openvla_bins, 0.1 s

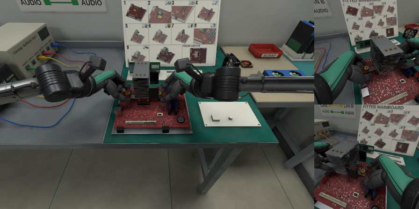R 21 -30 510, -58 51 64, -1 -79 62, 13, tips 16 29 124, 15 70 126, 6 43 74, -10 41 66, -21 39 59. L -97 -31 510, 56 51 65, 2 77 -63, 12, tips 14 -29 124, 14 -70 126, 6 -43 74, -10 -40 66, -21 -39 59. Base. Camera 402, 1 -70 -72

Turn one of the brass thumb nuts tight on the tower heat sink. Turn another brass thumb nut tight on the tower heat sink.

124 123 132 128 128 128 23 128 128 128 128 128 128 128 128 128 128 128 128 128 128 128 122 123 133 128 128 128 26 128 128 128 128 128 128 128 128 128 128 128 128 128 128 128 128 128 128
